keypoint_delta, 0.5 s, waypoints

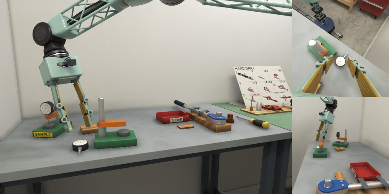R -246 220 719, 33 92 -24, -68 5 -73, 65. Camera 317, 0 18 98, 100 1 0

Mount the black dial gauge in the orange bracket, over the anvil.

R498564501498502502511494491
